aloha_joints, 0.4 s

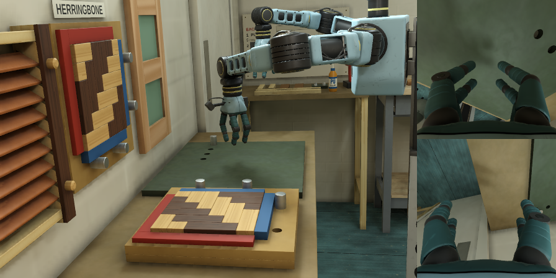R joints 106 45 -93 95 102 -97 -40, 493 -195 249, 0 0 -100, 0 100 0, 112, tips 19 -66 131, 19 66 131, -19 66 131, -19 -66 131. L joints 96 66 -104 110 -90 82 2, 443 285 105, -1 0 -100, 74 -67 -1, 36, tips 18 26 131, 19 -26 131, -19 -26 131, -19 26 131. Torso joints 748. Base. Camera -84 1612 462, 41 -88 -24, -91 -41 -7
[1.679, 1.145, -1.820, 1.928, -1.577, 1.423, 0.042, 0.32, 0.018, 0.026, 0.131, 0.019, -0.026, 0.131, -0.019, -0.026, 0.131, -0.019, 0.026, 0.131, 1.856, 0.782, -1.625, 1.650, 1.783, -1.701, -0.694, 1.00, 0.019, -0.066, 0.131, 0.019, 0.066, 0.131, -0.019, 0.066, 0.131, -0.019, -0.066, 0.131, 0.748, 0.000, 0.000, 0.000]

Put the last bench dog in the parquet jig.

[1.629, 0.733, -1.766, 1.606, -1.532, 1.408, -0.148, 0.32, 0.018, 0.026, 0.131, 0.019, -0.026, 0.131, -0.019, -0.026, 0.131, -0.019, 0.025, 0.131, 1.856, 0.784, -1.625, 1.652, 1.784, -1.701, -0.694, 1.00, 0.019, -0.066, 0.131, 0.019, 0.066, 0.131, -0.019, 0.066, 0.131, -0.019, -0.066, 0.131, 0.748, 0.000, 0.000, 0.000]
